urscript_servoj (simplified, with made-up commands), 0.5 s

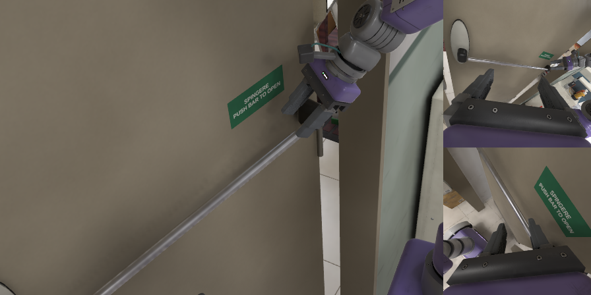R joints 46 -10 18 133 38 33 64, 379 -272 1165, 55 31 -78, 73 -62 27, 47. L joints 42 -16 -3 135 61 72 70, 325 237 1269, 63 -71 -31, -64 -71 31, 94. Torso joints 320. Camera 29 495 1868, 42 -62 -66, -88 -46 -14
right: servoj([0.8092, -0.1695, 0.3210, 2.3145, 0.6570, 0.5675, 1.1127])
right: rq_move(128)
left: servoj([0.7311, -0.2842, -0.0575, 2.3527, 1.0656, 1.2563, 1.2292])
left: rq_move(0)
set_torso([0.320])

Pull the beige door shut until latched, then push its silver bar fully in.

right: servoj([0.9441, -0.0122, 0.7993, 2.2574, -0.3213, 0.4514, 2.0577])
